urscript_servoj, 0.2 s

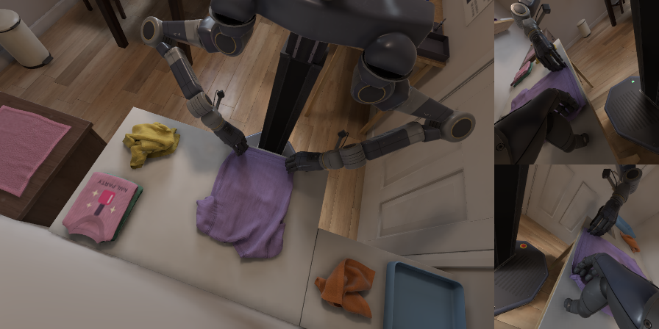R joints 88 66 -128 126 78 -50 -54, 232 -133 797, 0 2 -100, -1 100 2, 55, tips 15 14 124, 21 83 126, 4 86 125, -13 81 122, -27 83 109. L joints 95 70 -134 129 76 -45 -53, 217 147 796, 0 -2 -100, -9 100 -2, 54, tips 15 -15 125, 20 -83 125, 4 -84 125, -13 -80 122, -28 -83 110. Torso joints 546. Base. Camera 657 34 1615, -41 -9 -91, -37 92 7
servoj([1.5416, 1.1520, -2.2410, 2.1960, 1.3597, -0.8782, -0.9420]) # right
rq_move(109) # right
set_thumb([0.015, 0.014, 0.124]) # right
set_index([0.021, 0.083, 0.126]) # right
set_middle([0.004, 0.086, 0.125]) # right
set_ring([-0.013, 0.081, 0.122]) # right
set_little([-0.027, 0.083, 0.109]) # right
servoj([1.6517, 1.2204, -2.3369, 2.2443, 1.3240, -0.7834, -0.9164]) # left
rq_move(113) # left
set_thumb([0.015, -0.015, 0.125]) # left
set_index([0.020, -0.083, 0.125]) # left
set_middle([0.004, -0.084, 0.125]) # left
set_ring([-0.013, -0.080, 0.122]) # left
set_little([-0.028, -0.083, 0.110]) # left
set_torso([0.546])
set_base([0.000, 0.000, 0.0000])

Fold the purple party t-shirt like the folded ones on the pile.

servoj([1.5295, 1.1907, -2.1601, 2.2334, 1.4223, -0.9220, -0.9214]) # right
rq_move(75) # right
set_thumb([0.015, 0.008, 0.124]) # right
set_index([0.021, 0.089, 0.125]) # right
set_middle([0.005, 0.091, 0.125]) # right
set_ring([-0.012, 0.085, 0.122]) # right
set_little([-0.027, 0.087, 0.109]) # right
servoj([1.6429, 1.2659, -2.2555, 2.2851, 1.3952, -0.8216, -0.9034]) # left
rq_move(88) # left
set_thumb([0.015, -0.009, 0.124]) # left
set_index([0.021, -0.087, 0.125]) # left
set_middle([0.004, -0.086, 0.126]) # left
set_ring([-0.013, -0.086, 0.122]) # left
set_little([-0.027, -0.086, 0.109]) # left
set_base([0.000, 0.000, 0.0005])
